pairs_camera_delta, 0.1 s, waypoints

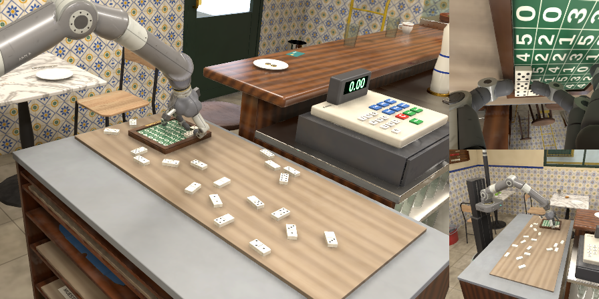R -116 -65 1696, 11 69 72, -73 -43 52, 26, tips 0 -28 158, 30 110 168, 0 21 161, -30 110 168. Base. Camera 738, 7 -90 -44

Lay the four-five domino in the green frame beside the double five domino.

position x=+9 y=-8 z=-12 grip=+5 thumb thumb_x=+0 thumb_y=-1 thumb_z=+0 index index_x=+0 index_y=+7 index_z=-5 middle middle_x=+0 middle_y=+6 middle_z=-1 ring ring_x=+0 ring_y=+7 ring_z=-5 | base forward=-1 left=+0 turn_left=+0.0
